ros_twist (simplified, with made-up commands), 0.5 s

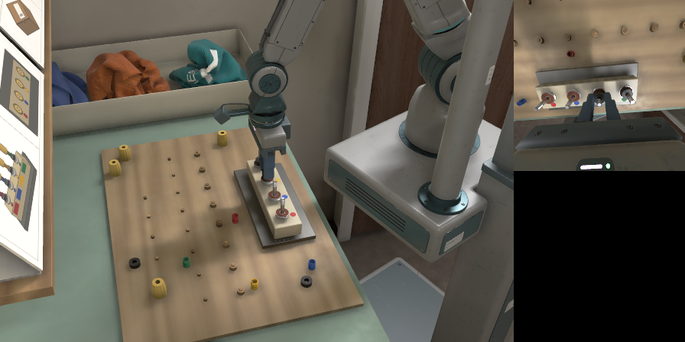R 224 326 87, -1 -1 -100, 93 -37 0, 19. Base. Camera -543 916 867, 63 -46 -63, -59 -81 0

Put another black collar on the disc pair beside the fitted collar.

twist: {linear: {x: 0.001, y: 0.001, z: -0.018}, angular: {x: 0.00, y: 0.00, z: 0.00}}
gripper: {position: 0.013}
cmd_vel: {linear: {x: 0.000, y: 0.000}, angular: {z: 0.000}}
